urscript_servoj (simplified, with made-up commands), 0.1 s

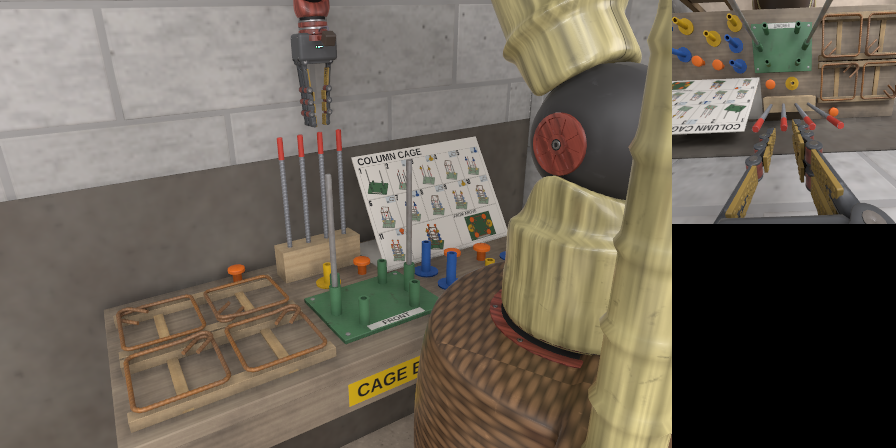R joints 29 33 14 59 1 73 -5, 669 -355 382, 0 1 -100, 42 91 1, 27. Torso joints 223. Base. Camera -25 481 518, 58 -74 -35, -80 -60 -5
servoj([0.5124, 0.5804, 0.2487, 1.0300, 0.0095, 1.2765, -0.0836])
rq_move(203)
set_torso([0.223])
set_base([0.000, 0.000, 0.0000])

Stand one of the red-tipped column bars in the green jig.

servoj([0.5122, 0.5796, 0.2546, 1.0364, 0.0094, 1.2657, -0.0836])
set_base([0.000, 0.000, -0.0001])
